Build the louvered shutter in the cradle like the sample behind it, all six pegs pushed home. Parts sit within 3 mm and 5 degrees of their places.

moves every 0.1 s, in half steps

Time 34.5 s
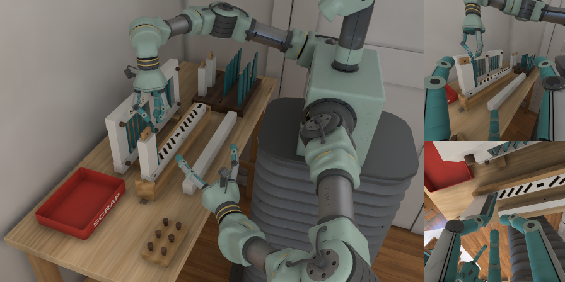C538 R462657483504599485593501537024t500480647i517510647m482510647e511605537 L499663432469494595583450523142t500582647i571459647m429459647e550626328

R585496615500524500500
R593504624498526500500
R595506627498526498500
R597508625500526498500
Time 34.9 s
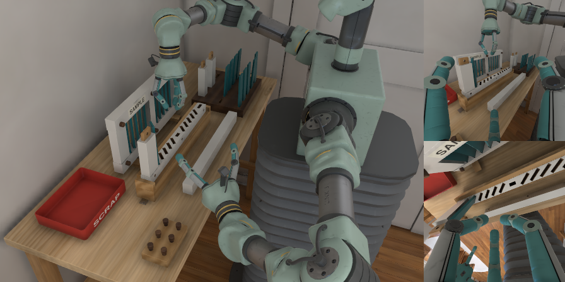C538 R475658501502599484597502524024t500479647i517510647m482510647e518605560 L499662433470494595583450523142t500582647i571459647m429459647e550626328

R597508625500528498500
R597508625500528498500i501500500m499500500e585524627
R597510627500528498500e596522623
R597510627500526498500e603524616
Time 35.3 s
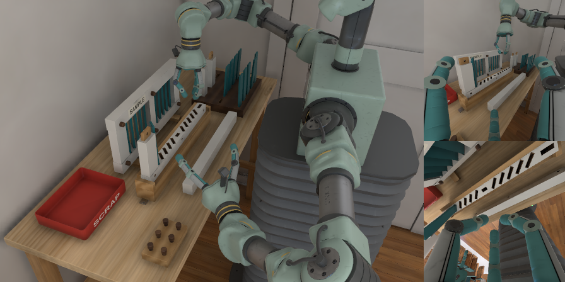C538 R488659519500599484600501510025t500479647i518510647m482510647e531608581 L499663433469494595583450524142t500582647i571459647m429459647e550626328

R595510627500526498500
R595508627500526498500t500499500
R595508625500526498500
R597510627500526498500
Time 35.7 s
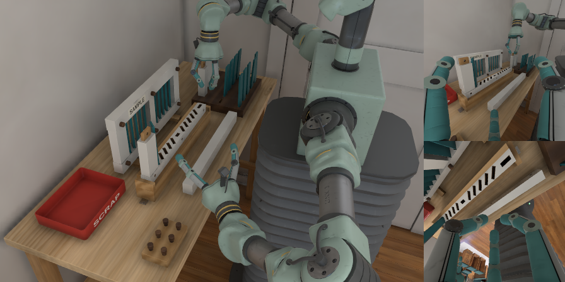C538 R502661538499599484600501496026t500479647i518510647m482510647e548611597 L499663433469494595583450524142t500582647i571459647m429459647e550626328

R597510627502526498500
R597510627502528498500i501501500
R595510625502528500500
R595510625500528500500
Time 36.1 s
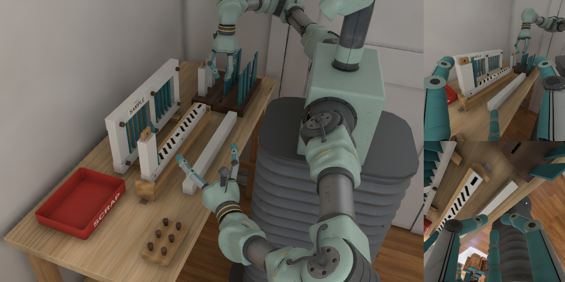C538 R516663557497599485598501482027t500478647i519511647m482510647e570614608 L500663433469494595583450524142t500582647i571459647m429459647e550626328

R595510625500526500500
R595510625500526498500
R594512622500526498500
R582522607500522498500
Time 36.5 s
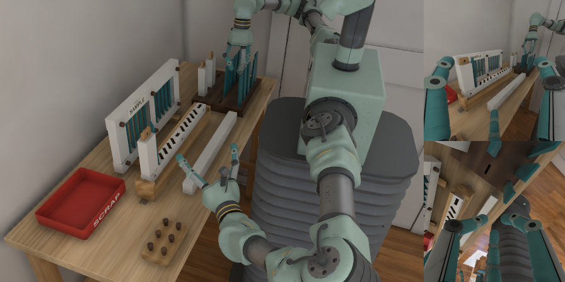C538 R530665576495599485595500469027t500478647i519511647m482510647e593619613 L500662433469494595583450524142t500582647i571459647m429459647e550626328

R562538577500518498500
R538540548
R521532523
R509516509
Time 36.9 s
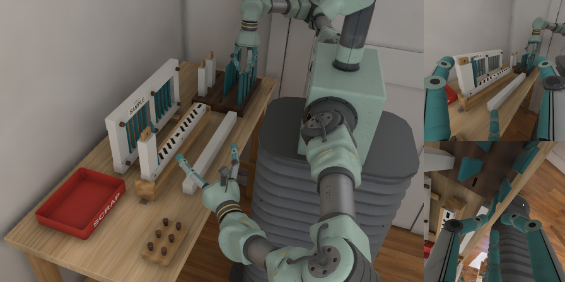C538 R536670584495599485593499463027t500478647i519511647m482510647e605624613 L500662433469494595583450524142t500582647i571459647m429459647e549626328

hold
hold
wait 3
R500498498
hold
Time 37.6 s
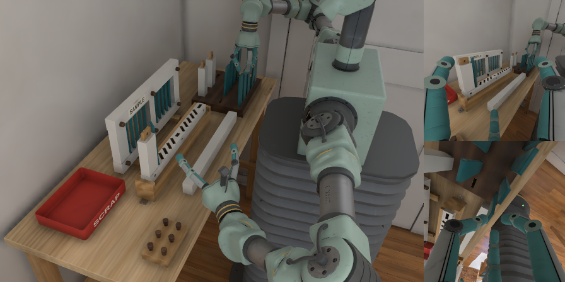C538 R536671584495599486593499463027t500478647i519511647m482510647e605624613 L500662433469494595583450524142t500582647i571459647m429459647e549626328

hold
R500498498
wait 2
R500520500
R498540500502500500500t500504500i496498500m504498500
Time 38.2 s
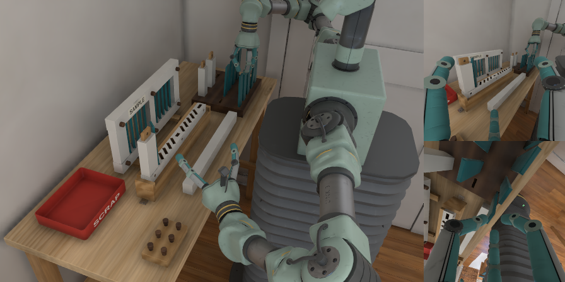C538 R536672584495599486593499463027t500478647i519511647m482510647e605624613 L500662433469494595583450524142t500582647i571459647m429459647e549626328

R498552500t500505500i495497500
R500546498502500502500t500505500m505498500
R502532498t500502499i497498498m503498498
Rt500507497i490494495m510494495
